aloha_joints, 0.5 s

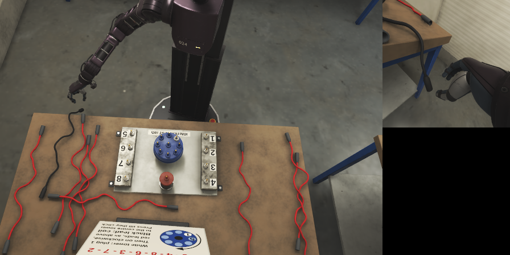R joints -26 36 17 85 12 -33 65, 315 -505 779, 26 8 -96, 52 -85 7, 34, tips 13 16 105, 20 61 105, 5 62 105, -8 35 50, -18 33 45. Torso joints 769. Base. Camera 919 159 2069, -44 -5 -90, -28 96 8
[-0.450, 0.623, 0.298, 1.480, 0.212, -0.583, 1.129, 0.42, 0.013, 0.016, 0.105, 0.020, 0.061, 0.105, 0.005, 0.062, 0.105, -0.008, 0.035, 0.050, -0.018, 0.033, 0.045, 0.769, 0.000, 0.000, 0.000]

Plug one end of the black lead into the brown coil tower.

[-0.508, 0.654, 0.336, 1.571, 0.249, -0.644, 1.136, 0.41, 0.013, 0.016, 0.104, 0.020, 0.062, 0.105, 0.005, 0.064, 0.105, -0.008, 0.034, 0.055, -0.018, 0.033, 0.048, 0.769, 0.000, 0.000, 0.000]
